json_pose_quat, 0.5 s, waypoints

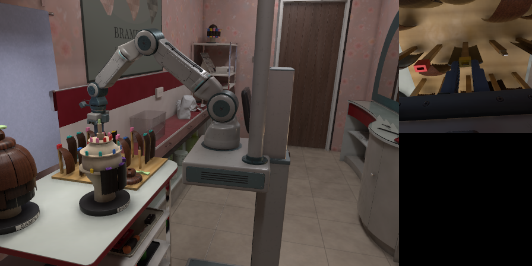R 648 -70 954, 5 0 -100, -5 -100 0, 18. Base. Camera -76 1142 1355, 19 -94 -27, -98 -20 2
{"arm": {"position": [0.648, -0.070, 0.954], "rotation": [0.001, 0.999, -0.024, 0.026], "gripper": 0.018}, "base": [0.000, 0.000, 0.000]}

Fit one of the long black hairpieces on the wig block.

{"arm": {"position": [0.636, -0.066, 1.086], "rotation": [0.000, 1.000, -0.002, 0.026], "gripper": 0.012}}
